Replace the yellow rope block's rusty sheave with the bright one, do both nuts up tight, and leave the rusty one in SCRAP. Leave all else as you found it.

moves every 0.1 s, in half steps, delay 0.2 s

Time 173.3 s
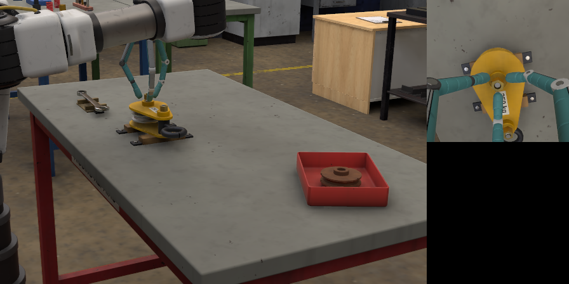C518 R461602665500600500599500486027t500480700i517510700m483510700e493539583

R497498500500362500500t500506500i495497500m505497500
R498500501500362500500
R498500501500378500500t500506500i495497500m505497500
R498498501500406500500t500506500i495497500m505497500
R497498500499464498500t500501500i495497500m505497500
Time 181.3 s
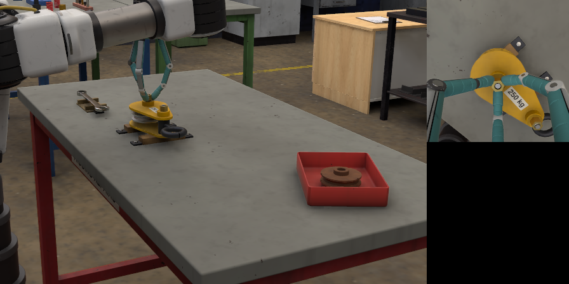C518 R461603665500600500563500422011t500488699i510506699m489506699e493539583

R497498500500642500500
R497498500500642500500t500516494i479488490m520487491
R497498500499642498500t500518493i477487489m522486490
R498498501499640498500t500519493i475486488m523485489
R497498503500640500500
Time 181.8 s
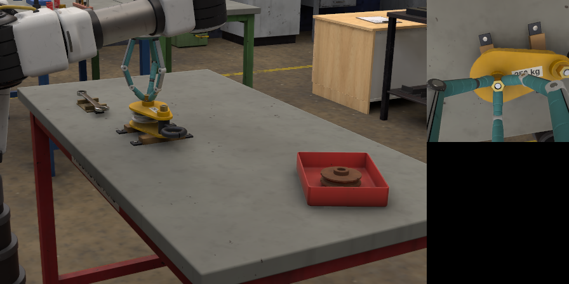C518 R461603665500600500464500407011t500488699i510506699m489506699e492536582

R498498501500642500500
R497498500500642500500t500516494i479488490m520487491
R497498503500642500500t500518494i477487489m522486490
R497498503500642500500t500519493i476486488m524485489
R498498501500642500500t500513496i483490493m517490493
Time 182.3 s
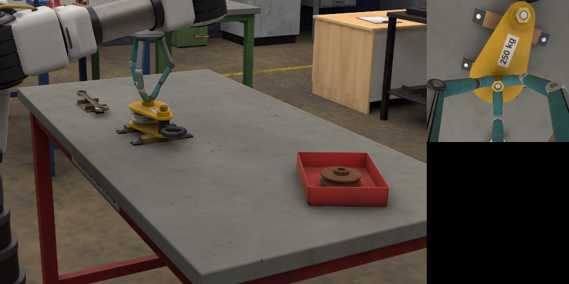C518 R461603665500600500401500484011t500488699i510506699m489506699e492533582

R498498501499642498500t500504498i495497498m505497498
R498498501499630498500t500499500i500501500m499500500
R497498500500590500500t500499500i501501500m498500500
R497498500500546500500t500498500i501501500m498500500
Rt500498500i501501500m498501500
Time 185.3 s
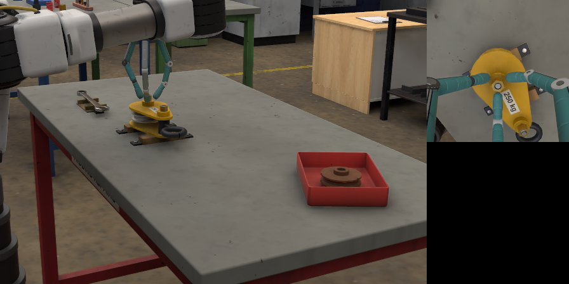C518 R461603665500600500592500460028t500480699i518510700m483510699e492539583

R497498500500360500500
R498498501500360500500
R498498501500358500500t500503500i496498499m503498500
R498498501498358501500t500504500i495497499m504498500
R497498500498370501500i495497500m504498500
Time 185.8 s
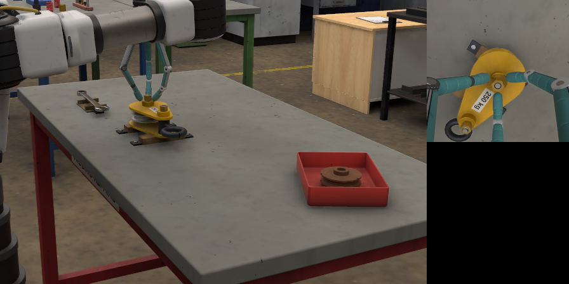C518 R461603665500600500581500559028t500480699i518510700m483510699e493541583

R497500500500410500500t500504500i496498500m504498500
R497500500500462500500t500504500i496498500m504498500
R498498501500532500500t500504500i496498500m504498500
R498498501499588498500t500501500i499499500m501499500
R497498503499622498500t500507498i489494496m510494496
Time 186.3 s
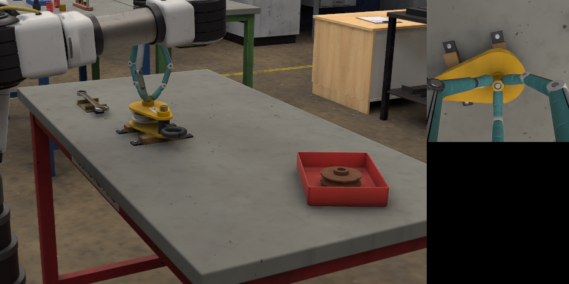C518 R461603665500600500526500597015t500486699i512507700m488507700e493542583

R496500501499632498500t500514494i480490491m518488491
R497500500500634500500t500519492i475487488m523485488
R497498500502636499500i476488489m522486489
R498498501502636499500
R498498501500636500500t500517494
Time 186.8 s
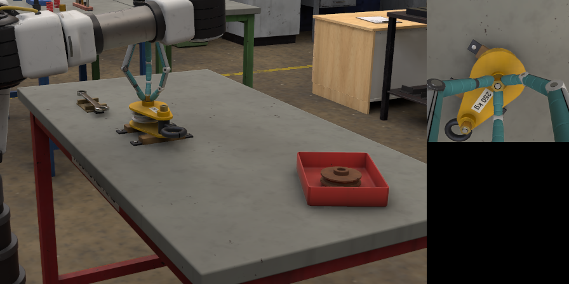C518 R461603665500600500591500542011t500488698i511506699m490507699e493541583

R498498501500636500500
R498498501500636500500
R497498500500636500500
R497498500500636500500
R498498501500634500500
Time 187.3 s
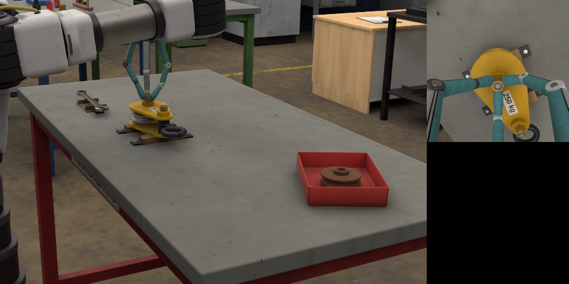C518 R461603665500600500584500445011t500488698i510506699m490507699e493539583

R498498501499634498500
R498498501499636498500
R497498500499636498500
R497498500502636499500
R497498500502636499500
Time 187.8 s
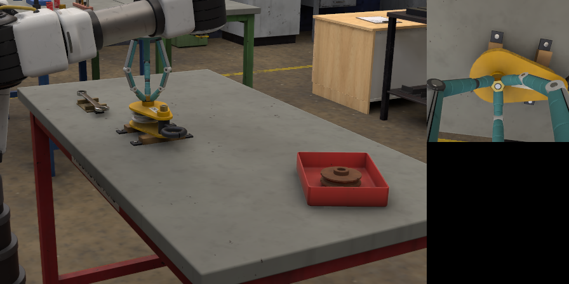C518 R461603665500600500499500400011t500488698i510506699m490507699e492537583

R498498501500636500500
R498498501500636500500
R498498501500636500500
R497498500500634500500t500516494i476488489m521485490
R498498501500634500500
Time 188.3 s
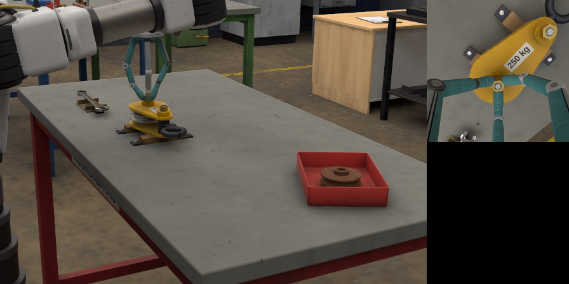C518 R461603665500600500415500447011t500488698i511506699m490507699e492535582

R497498503500636500500
R497498503500636500500
R498498501500636500500t500511496i484492493m514490494
R498498501500636500500t500503499i496498499m503498499
R498498501500622500500t500499500i501500500m499500500
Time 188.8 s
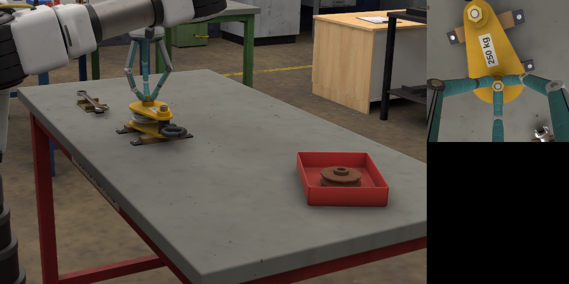C518 R461604665500600500410500543011t500488698i510506699m490506699e492531582

R498498501499582498500t500499500i501501500m499501500
Rt500498500i501501500m498501500
Rt500498500i501502500m498501500
Rt500495500i504504500m495502500
R497498500500500500500
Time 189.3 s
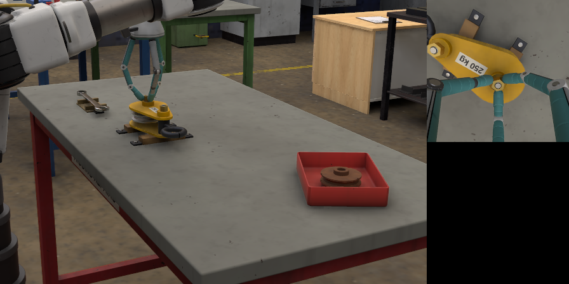C518 R462603666500600500455500589017t500485699i514507700m488508699e491528582

Rt500497501i503502500
R496498501500468500500t500499501m498501500
R496498501500422500500
R497500500500382500500
R498498501500364500500
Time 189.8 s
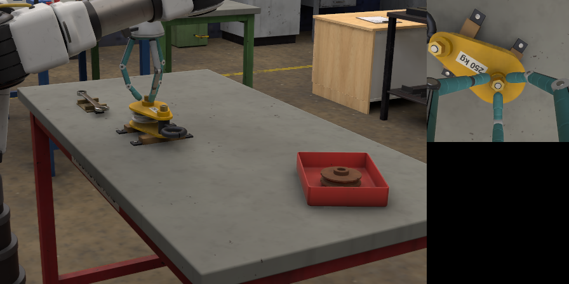C518 R461603665500600500447500585027t500480699i517510700m483510699e491528582

R498500501500360500500
R498498501500360500500
R497498500500360500500
R497498500500358500500
R497500500500358500500
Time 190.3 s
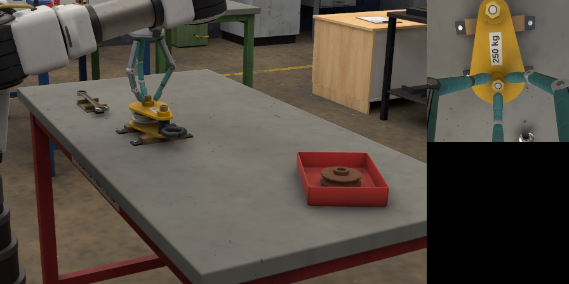C518 R461603666500600500400500502028t500480700i518510700m482511699e492532582

R497498503500358500500
R498498501500360500500
R498498501500358500500
R497498500500358500500
R497498500502358499500
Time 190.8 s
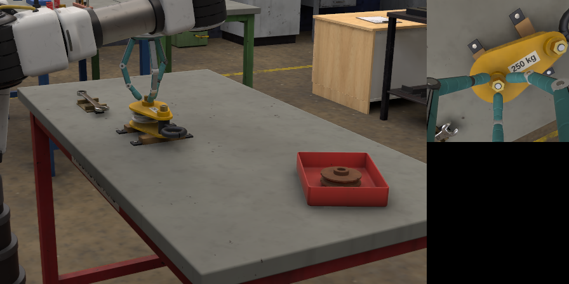C518 R461603666500600500440500420028t500480700i518510700m482511699e492536582

R497500500502360499500
R497500500500360500500
R498498501500358500500
R497498503500358500500
R497498503500358500500
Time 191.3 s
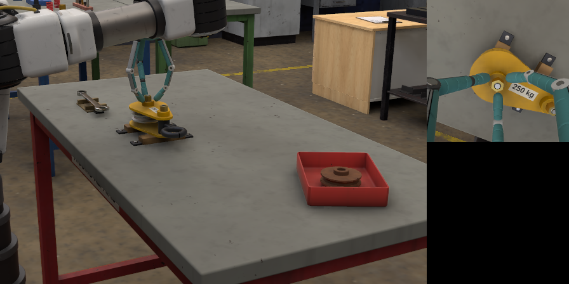C518 R461604665500600500548500412028t500480700i518510700m482511699e493538582

R497498500500358500500
R497498500500358500500
R497498500500358500500
R497500500500360500500
R497500503500360500500t500501500i499499500
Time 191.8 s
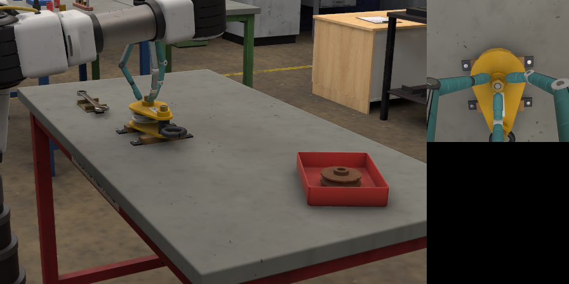C518 R461603665500600500600500498028t500480700i518510700m482511699e493540583

R498498501500358500500t500505500i496497500m504498500
R498498501500360500500t500505500
R497498500500386500500t500505500i495497500m504498500
R497498500500424500500t500505500i495498500m504497500
R497498500500492500500t500505500i495498500
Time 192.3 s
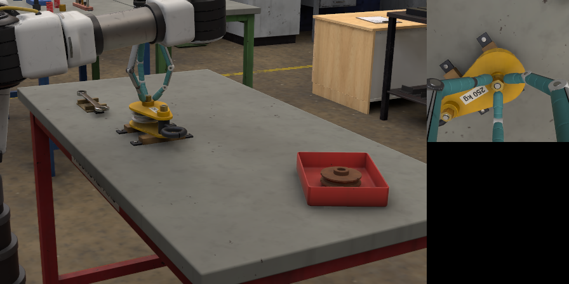C518 R461603666500600500552500585019t500484700i514508700m486509699e493542583

R498498501499558498500t500500499i499499500m504498501
R498500501499606498500t500504498i496497498m503498499
R498500501500628500500t500515494i482490492m515490493
R497500500500634500500t500525490i469485485m526483486
R498498501500636500500t500529488i465482482m532480482
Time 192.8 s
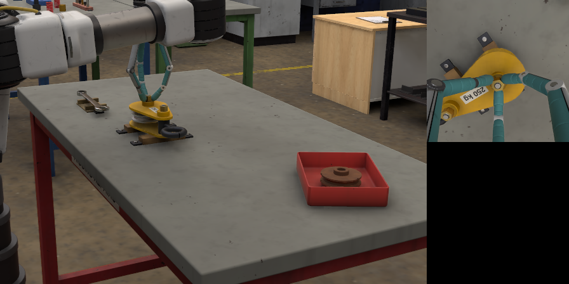C518 R461603665500600500567500574014t500486699i512506700m489508700e493541583

R498498501500636500500t500527489
R498498501502636499500
R498498501502634499500m531479483
R498498501499634498500
R498498501500636500500
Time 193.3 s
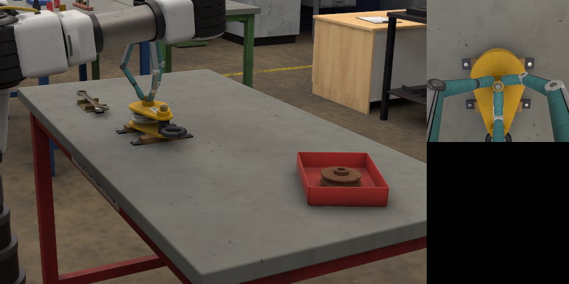C518 R461604666500600500599500483011t500488698i510505699m490507699e493540583

R497498500500636500500
R497498500500636500500
R497498500500634500500
R497498500500634500500i465484482m530479483
R497498500500636500500
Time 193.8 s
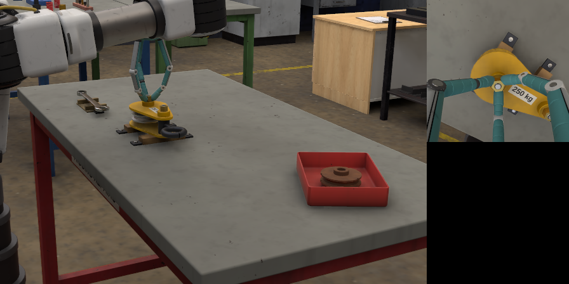C518 R461604666500600500539500408011t500489698i510505699m490507699e493538582

R497498500500636500500
R497498500500636500500
R497498500500636500500
R496498501500636500500
R496498501500636500500m531478482
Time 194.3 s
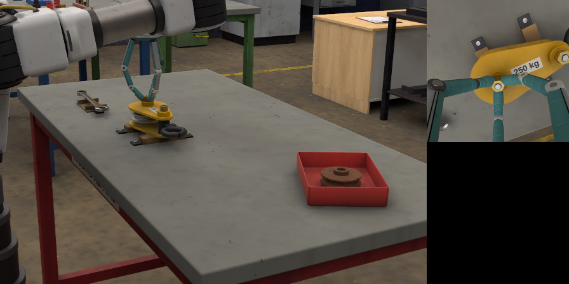C518 R462604665500600500444500417011t500489698i510505699m490507699e492536582

R496498501500634500500t500524491i468486485m528480485
R497498503500634500500t500511496i485493494m513491494
R497498503500634500500t500500499i500501500m499500500
R498500501500604500500t500499500i500501500m498500500
R497500500500562500500t500499500i499503500
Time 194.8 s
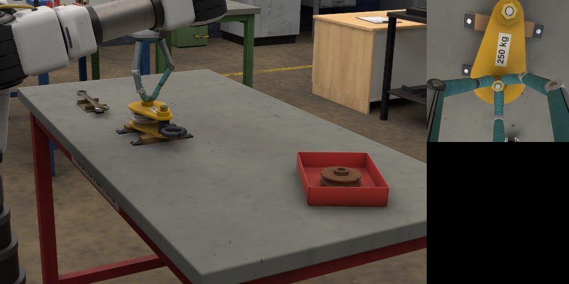C518 R461604665500600500400500502012t500488699i512504699m491508699e492533582

Rt500499500i499504500m497499500
Rt500497500i501506500m496500500
Rt500491500i507510500m492503500
Rt500493500i508510500
Ri505504500
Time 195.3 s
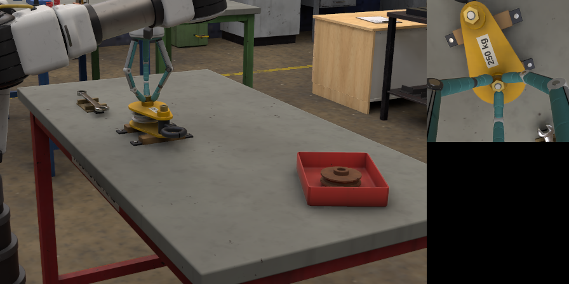C518 R461604665500600500408500538020t500483699i514507699m486510699e492532582

R497494500i501500500m499500500
R497480500
R498466501
R498454501
R497456503
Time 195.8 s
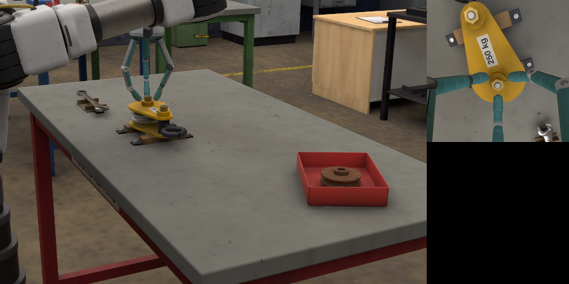C518 R461603665500600500408500538034t500477699i521512699m480512699e492531582

R496470501
R496484501
hold
hold
hold
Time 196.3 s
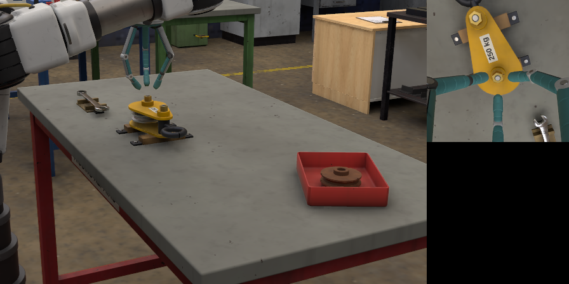C518 R461596665500600500408500538034t500477699i520512699m480512699e491528582

B500501500
B498505500
B495513500
B492522500
R494500508 B489530500
B486537500
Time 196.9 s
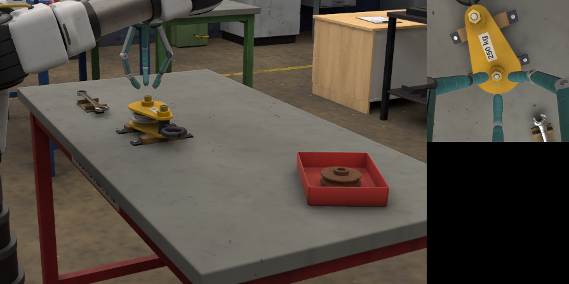C518 R460595666500600501408499538034t500477699i520512699m480512699e489527584

B484544500
B481549501
B479554501
B478559500
B477562500
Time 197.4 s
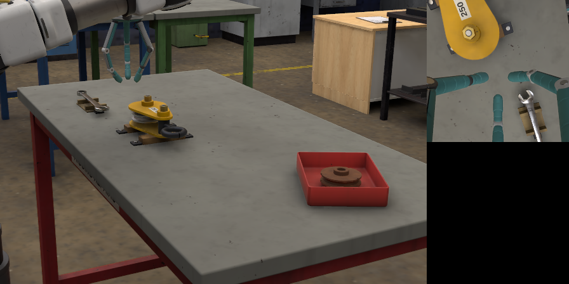C518 R446596685500600500408500538034t500477699i520512699m480512699e474528602

B476564501
B475566501
B475567500
B475566500
B476564501
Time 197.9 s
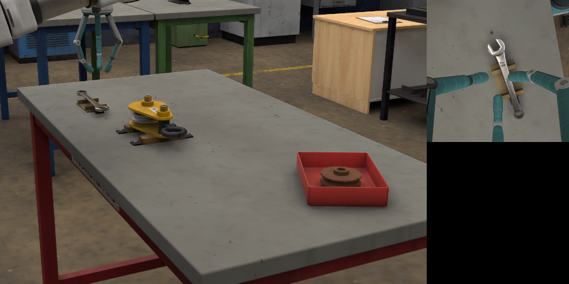C518 R423596713500600500407500538034t500477699i520512699m480512699e452528630

B477561501
B478558500
B480553500
B482548500
B485541501
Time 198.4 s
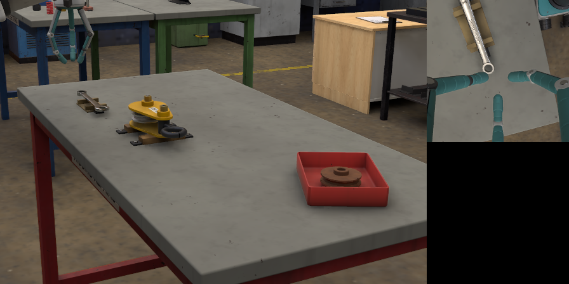C518 R400596741500600500407500538034t500477699i520512699m480512699e430527657

B487534500
B490527500
B493519500
B496511500
hold
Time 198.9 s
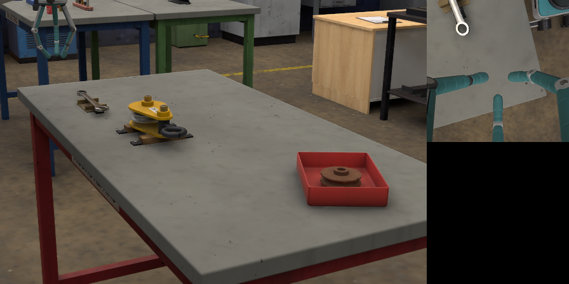C518 R386596759500600500407500538034t500477699i520512699m480512699e416527674

hold
hold
hold
hold
R506502489500480500500t500497500i502501500m498501500 B500500500
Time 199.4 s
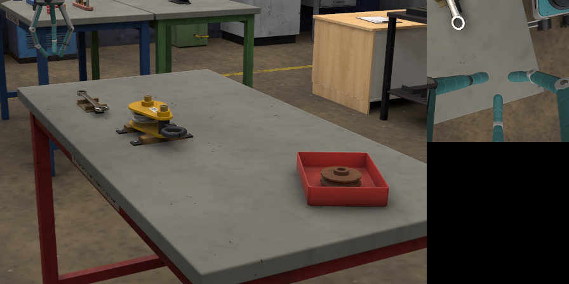C518 R384595760500600500407500538034t500477699i520512699m480512699e414527676

R517506477500462500500t500496500i503501500m497502500
R525510468500446500500t500491500i508504500m492504500
R526512466500442500500t500497500i503501500m497501500
R525512468500440500500t500493500i506503500m494503500
R525512468500442500500t500497500i503502500m497502500
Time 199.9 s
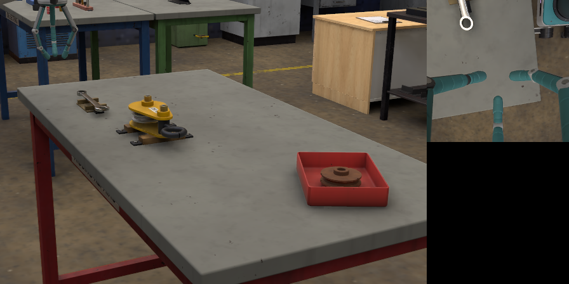C518 R386596758500600500403500525039t500474699i523513699m478513699e416529673

R526510466500442500500t500491500i507504500m492505500
R526510466500442500500t500497500i502502500m497502500
R525510468500442500500t500493500i506504500m494503500
R525512468498442501500t500497500i503502500m498501500
R525510468498440501500t500492500i508504500m493504500
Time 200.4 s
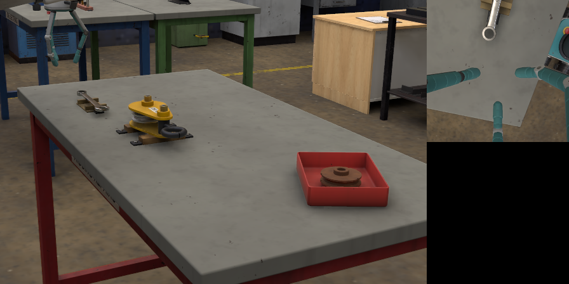C518 R393599750500600500403500477061t500463699i532518699m468519699e421532666

R525510468500440500500t500498500i503501500m497502500
R525510468500440500500t500493500i506503500m493504500
R525512468499442498500t500497500i502501500m498502500
R525512468499442498500t500492500i507504500m493504500
R525512468500442500500t500498500i502502500m498501500
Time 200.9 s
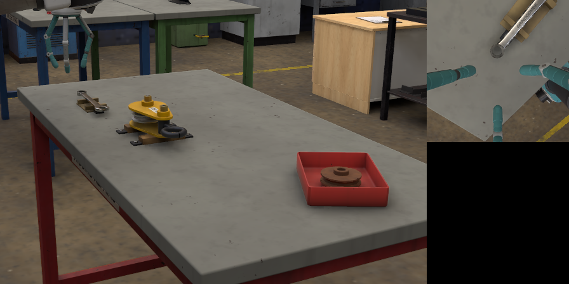C518 R399602743499600500422499438075t500456699i538522699m462522699e424536658

R525510468500442500500t500493500i506504500m494503500
R525510468500442500500t500498500i502501500m498501500
R525510468499442498500t500493500i507504500m493504500
R523510469499440498500t500498500i502501500m498501500
R525510468497440500500t500493500i506504500m494504500
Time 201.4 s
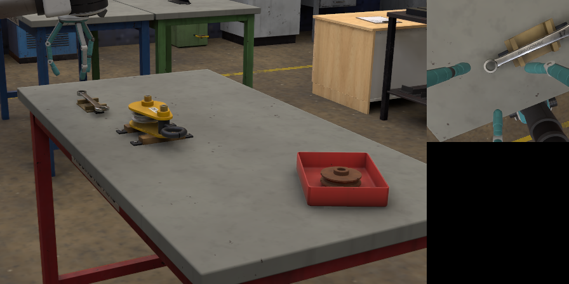C518 R405605736499600499455499411092t500447699i545526699m455526699e427539650

R525512468498440501500t500498500i502501500m498501500
R525512468498442501500t500493500i506504500m494504500
R525512468500442500500t500498500i502501500m498501500
R525510468500442500500t500493500i506503500m494503500
R525510468500442500500t500498500i502501500m498501500
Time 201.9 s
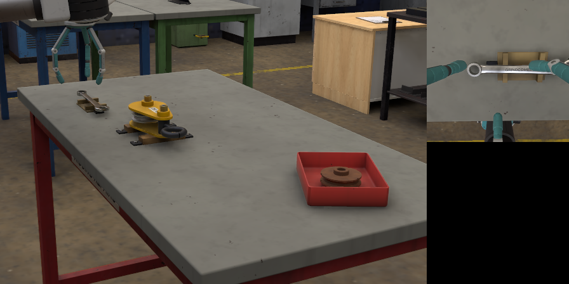C518 R411608729500600498498498400105t500441699i551530699m449529700e428542643

R523510469499444498500t500493500i506504500m494504500
R522508473499450498500t500490500i509505500m491505500
R514506483499466498500t500485500i514508500m486508500
Rt500484500i515508500m485508500
Rt500483500i515509500m485509500
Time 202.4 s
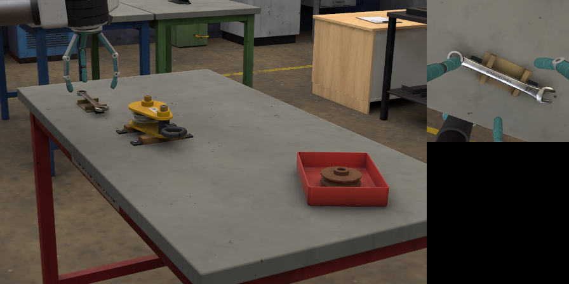C518 R417610722501600498539498408125t500431699i559534699m441534700e429544635

Rt500484500i514508500m486508500
hold
hold
hold
R496510501501500502500t500505500i496498500m504498500
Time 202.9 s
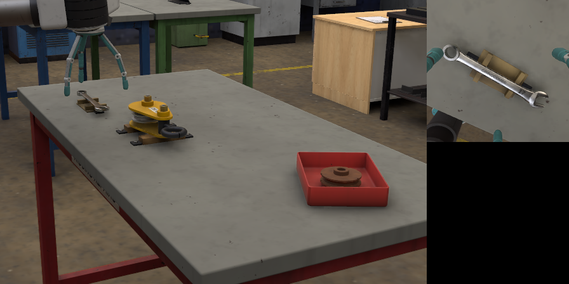C518 R418611720501600498546498411175t500404699i583548699m417548700e429544634

R494524500501502502500t500506500
R494538500503502500500t500505500i496498500
R494540500503502500500t500504500i496498500m503498500
R496538501i497498500m503498500
R496530501t500505501i495497501m505497501
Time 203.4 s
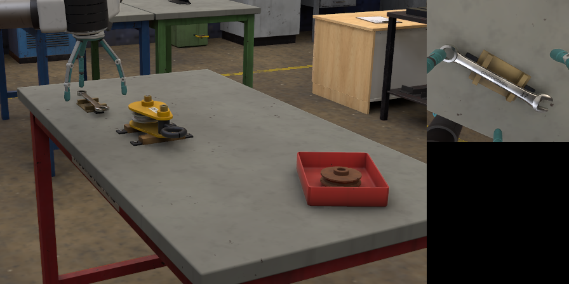C518 R417615720500600499545499411169t500410699i578546700m421546700e429546634

Rt500514503i485491504m515491504
Rt500502500i498499500m501499500
Rt500496499i504502498m496502498
R497500500t500491498i509505497m492505497
hold
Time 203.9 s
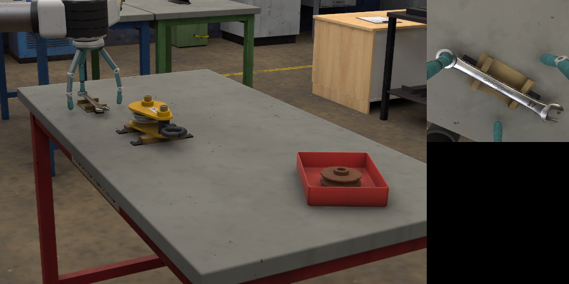C518 R417620720500600500545500411148t500419701i569540702m430540702e429550633

hold
hold
R500498497t500504500i496498500m503498500
R502500496t500505500i496497500m504498500
R502500496t500505500i496497500m504498500
R500500497t500499500i496497500m504498500
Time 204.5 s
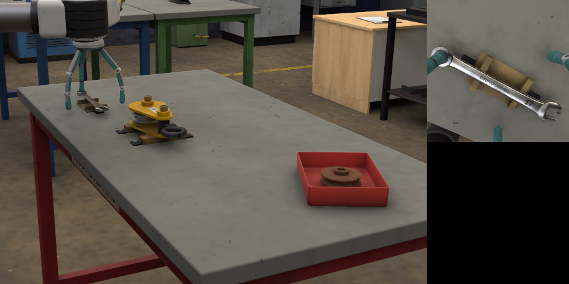C518 R417620720500600500545500411157t500415700i573542700m426542700e429550633

Ri496498500m504498500
Ri496498500m504498500
Ri495498500m504498500
Ri495498500m504498500
Ri495497500m504497500
Ri496497500m504497500
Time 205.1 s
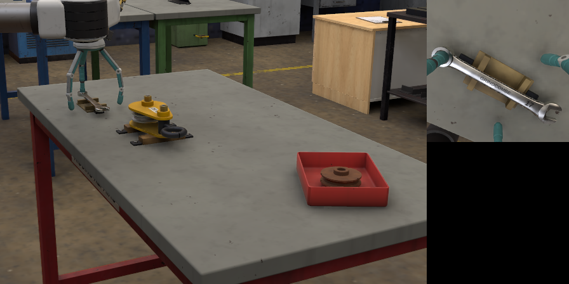C518 R418621719500600500545500411146t500415699i566538699m433539700e430550632

Ri496497500m504497500
Ri495497500m504498500
Ri495497500m504498500
Ri495497500m504498500
Ri495497500m504498500
Ri495497500m504498500
